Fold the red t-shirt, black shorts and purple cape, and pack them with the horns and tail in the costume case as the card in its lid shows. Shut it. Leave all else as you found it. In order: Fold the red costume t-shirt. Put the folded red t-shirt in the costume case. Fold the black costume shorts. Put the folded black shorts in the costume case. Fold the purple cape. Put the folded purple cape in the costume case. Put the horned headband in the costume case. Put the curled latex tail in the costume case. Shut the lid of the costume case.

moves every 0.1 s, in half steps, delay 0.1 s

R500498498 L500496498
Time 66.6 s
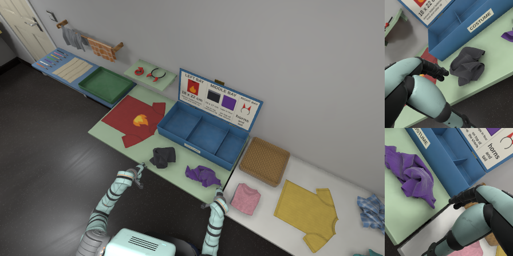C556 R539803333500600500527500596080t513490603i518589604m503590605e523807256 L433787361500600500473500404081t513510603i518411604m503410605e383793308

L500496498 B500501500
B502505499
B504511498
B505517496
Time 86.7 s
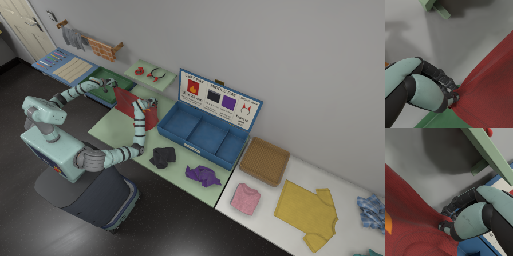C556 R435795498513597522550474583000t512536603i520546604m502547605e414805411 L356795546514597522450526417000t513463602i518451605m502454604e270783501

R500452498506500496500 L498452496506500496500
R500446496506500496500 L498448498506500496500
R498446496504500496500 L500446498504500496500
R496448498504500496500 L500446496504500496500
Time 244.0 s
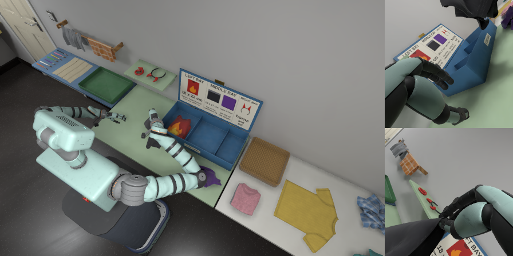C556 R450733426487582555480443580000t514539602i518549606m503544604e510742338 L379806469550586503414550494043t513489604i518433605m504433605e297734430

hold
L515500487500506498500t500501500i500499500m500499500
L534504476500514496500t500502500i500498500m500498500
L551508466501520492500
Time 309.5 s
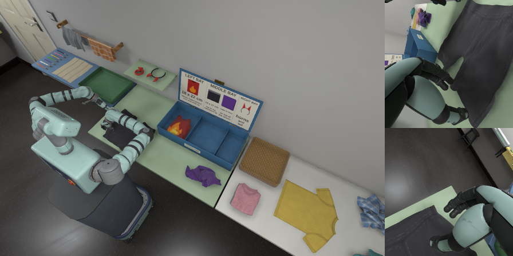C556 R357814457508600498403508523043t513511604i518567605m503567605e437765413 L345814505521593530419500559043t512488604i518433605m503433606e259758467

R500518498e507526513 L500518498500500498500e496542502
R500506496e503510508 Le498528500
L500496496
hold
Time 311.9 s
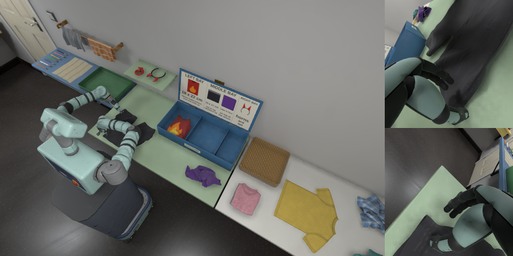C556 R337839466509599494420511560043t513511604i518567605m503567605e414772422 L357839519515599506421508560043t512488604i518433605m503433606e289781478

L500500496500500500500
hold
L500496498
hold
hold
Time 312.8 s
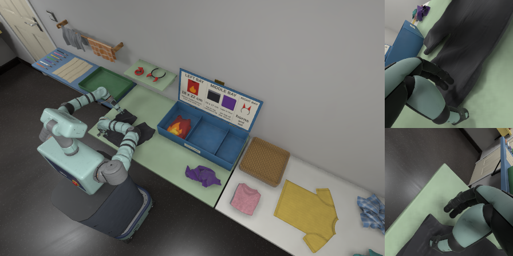C556 R337841466509599494420511560043t513511604i518567605m503567605e414774421 L357841519515599506420508560043t512488604i518433605m503433606e290782478

R502508498 L502506496
R500506496 L500506496
R500504496
hold
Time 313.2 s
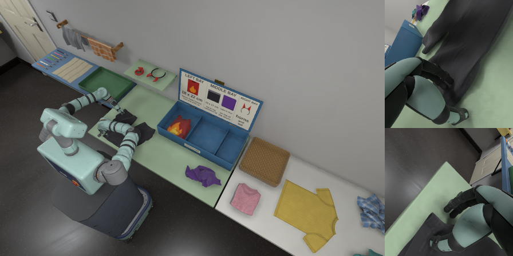C556 R337843466508599494420510560043t513511604i518567605m503567605e413775421 L357843519515599506421508560043t512488604i518433605m503433606e291783477

Lt501501500
hold
Rt500501500m501500500 Lt502500500i500501500m500501499
Ri500500501 L500500498
R502502496i500499500m500499500 Lt502499501m500502500
R502500496t500502500 L502500496t501498500i500501500m501500500
R504500496t501509499i500495500m500497500 L502500494t501491500i500505500m501502500
R504500494t501517497i500489499m500495499 L502500494t501482497i500511498m500505499
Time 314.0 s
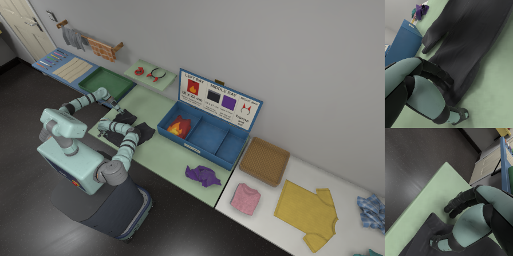C556 R337843466508600494420510560041t513513604i517567605m503566605e414775421 L357843519515599506420508560042t512489604i518434605m503434605e291783477

R504500494t502525494i500482497m500491498 L502500494t503473494i499516497m500509498
R504500494t502523493i500483496m500490498 L504498494t503475493i499516496m500511498
R504498494t501517494i500487496m500491498 Lt502483494i500512497m500510498
R504498494t500503500i500496500m500495500 L502498494t500492497m500507499
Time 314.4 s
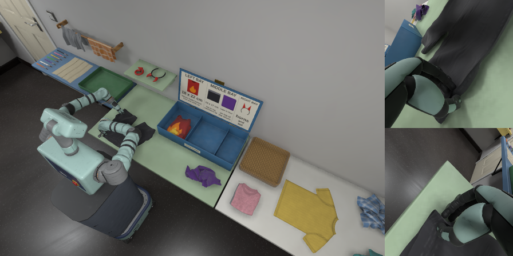C556 R338843466508599494420510560007t514534600i518551603m503558603e414775421 L358843519515599506420508560007t514465600i517449603m504443604e291784477

Rt499499501 Lt499499500i500504500m500504500
R502500496t500500501m500498501 L502498494t499500501
R502502496i500496499m500497500 L502500494t499501501m500501501
R504502494t500502500 L502500496i500503500m500501501
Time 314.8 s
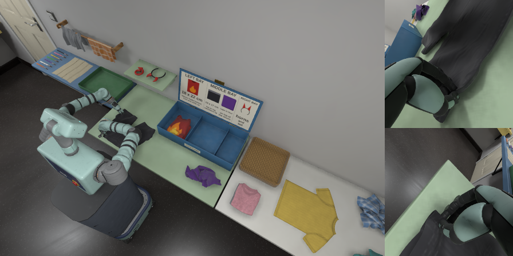C556 R338844465509599494420510560003t514536600i518550603m503553604e415775421 L358843518515599506421508560001t514464600i517451603m504449603e291784477

R504504494t500503500i500496499m500498500 L504498496m500501501
R504502494t501510496i499491497m500495499 L504500496t500493498i500506498m500503499
R504502494t501512495i499489496m500494498 L504500496t500492498i500506498m500504499
R504502494t502518491i499484494m500492497 L502500494t502483493i500511496m500506498
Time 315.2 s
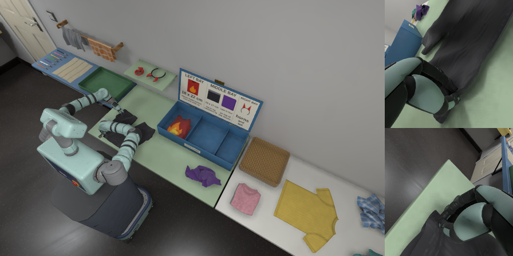C556 R339844465508599494420510560000t514537601i517549603m503550604e416776421 L359844518515599506420508560000t514465601i517453603m504451604e291784477

L504500494t502482491i499513494m500506498
R506504496t502519490i499483493m501493498 Lt502479489i499516493m500507497
R506502494t503520490i499483493 L502502496t502478488i499517492
Rt503520489i501483492m501493497 L504500496i501518492
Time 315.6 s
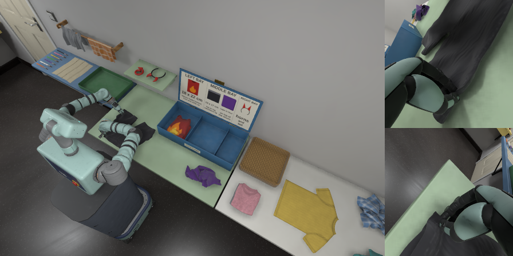C556 R339844464508599494420510559000t512538601i514548604m503547603e417775421 L359844517515599506421508560000t513464602i515452604m503455603e291784477

Ri503482493 Lm501506498
R504504496t504521488i503482492m500492496 Lt502478488
Rt504521489 Li499519492
R502504496i500482492 Lm500505498
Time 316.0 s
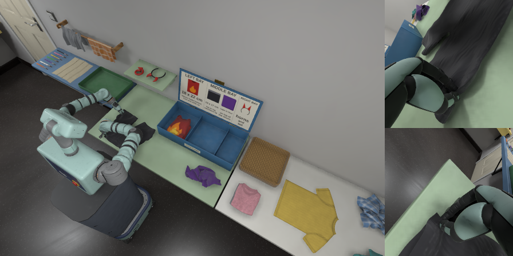C556 R340844464508599494420510560000t513537601i516548604m504547604e417775421 L360843517515599506421508560000t514463602i518452604m504456603e291784477

Rt503522488m501493497 Lt503477487
Ri499481491 Lt503476487i501520491m500506497
Li501520491
Rm500493497
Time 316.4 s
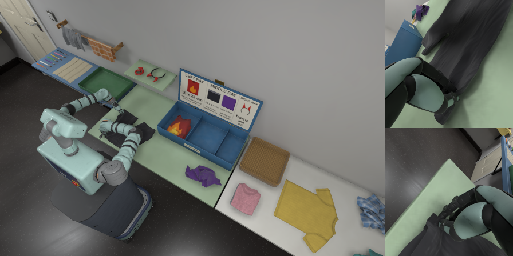C556 R340844464508599494420510560000t515538602i519547605m504545603e417775421 L360843517515599506421508560000t513464602i515452605m503457603e291784477

Rt503522488
hold
hold
Lt502475486
hold
hold
hold
Li499521490
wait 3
R502496498500502502500 L500490496
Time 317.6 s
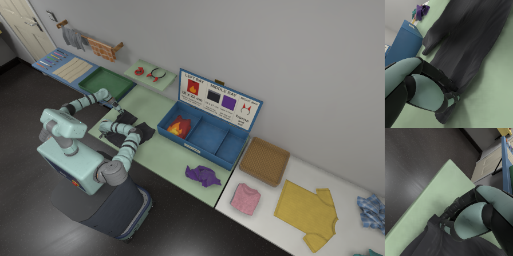C556 R340843464508599494420510559000t513538602i517547604m503544603e417775421 L360843517515599506420509560000t514464602i517452605m503458603e291784477

R504488496502502504500 L502478494502500502500
R504476494506500506500t503522488 L507462492504500502500m501506497
R507468492508500507500i500480491 L509450489506500502500
R507466488505502508500 L511448487506500502500
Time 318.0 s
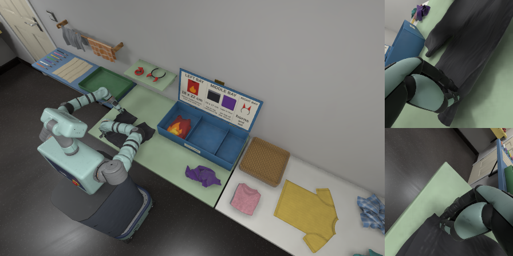C556 R340840464505600496420506560000t513538602i517548605m503544603e420775420 L361838516514599508420506560000t514464602i517452605m503458603e289782478

R509468489505502508500t504523487 L515452485504500502500
R511472489505500508500i500480490m501493497 L517456485504500502500
R513474487505500508500 L521460482504500502500
R517474485506500506500m501493496 L526460478504500502500
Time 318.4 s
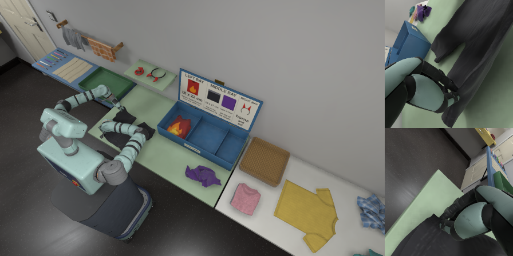C556 R343833462498600501421497561000t513538602i517547605m503544604e428773419 L365827513512599512420502560000t514464602i517452605m503458603e287776479

R521476484506500506500t503524487 L530462474504500502500
R521480482505500508500m501493496 L534464470504500502500
R522480480505500508500 L534468470504500502500
R522482480506500506500i499479490 L534474470504500502500
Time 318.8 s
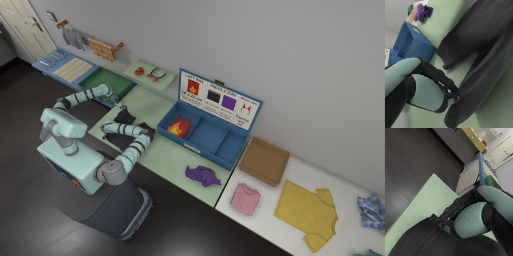C556 R346829459493600505421491561000t513538602i517547605m503544604e434774416 L371821508510598515420499560000t514464602i517452605m503458603e288773480

R521486482506500506500m501492496 L534478470504500502500
R522488480506500506500t503524486 L536480471
R524488480504500506500t503525486 L536480469502502502500
R524488480504500506500 L538482469504500502500e527486508
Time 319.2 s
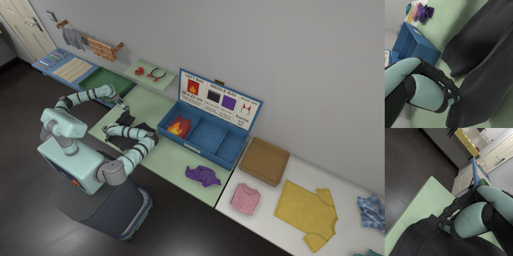C556 R351827455488599509422485560000t514538602i518547605m502542603e442776412 L379816503508598517420496560000t514464602i517452605m503458603e291771482

R524490478506500506500 L539484467504500502500
R524492478506498506500i498478489 L539486467504500502500
R524492478506498506500 L541488467504500502500
R524494480504500506500 L541492467504500502500
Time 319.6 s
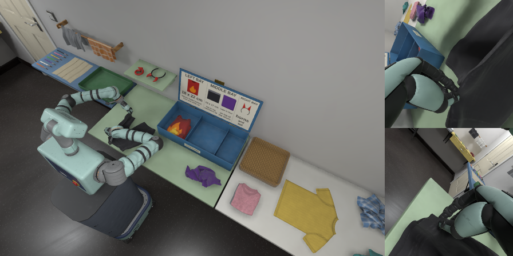C556 R357825451482597514422477559000t514538603i518547606m502542603e451778405 L388813495506598520420492560000t514464602i517452605m503458603e299768484

R526498480504500506500 L539494467504500502500
R526498480506500506500 L539498467504500502500
R524500478506500506500 L539502467
R524502478506500506500 L539504467504500500500
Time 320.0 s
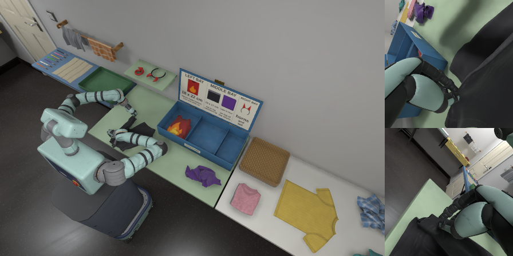C556 R362825448478596517424472558000t514538603i518547606m502542603e456780399 L396814489504597522421489560000t514464602i517453605m503458603e305768484

R524504480506500506500 L539506467504500502500
R524504480504500506500 L539508467504502502500
R524506480504500506500 L539508467504502502500
R521508482506500506500 L536512469504500502500
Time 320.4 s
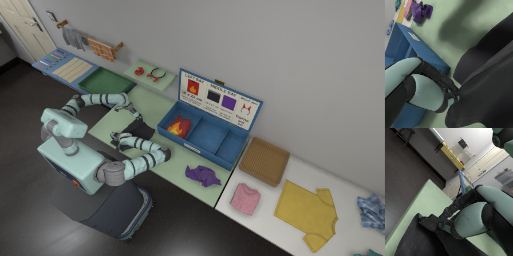C556 R368826443472594521425466557000t514538603i518547606m502542603e463784389 L406816482502597525421486560000t514464602i517453605m503458603e316769483

R519508481505500508500 L534514470506500502500
R519508481505500508500 L532514472
R519512483506500506500 L530518474504500500500
R517516483506500506500 L528524476504500502500
